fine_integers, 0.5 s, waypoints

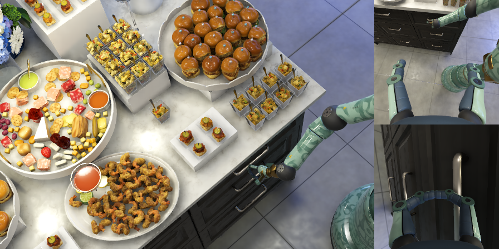R 433 -443 70, 42 -67 -61, 0 -67 74, 0, tips 0 -7 84, 0 1 84. L 286 93 475, 14 -74 -66, -99 -12 -7, 83, tips 0 50 96, 0 -49 97. Camera 889 126 1974, -19 -41 -89, -76 63 -13
43270,-44295,6989,22596,2275,4995,0,0,-659,8399,0,102,8407,28550,9273,47467,18330,-16693,8998,8320,0,4966,9636,0,-4936,9670

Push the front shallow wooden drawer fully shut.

43275,-45156,6993,22595,2266,4993,0,0,-559,8299,0,0,8304,28548,9286,47468,18336,-16695,9004,8320,0,4966,9636,0,-4936,9670
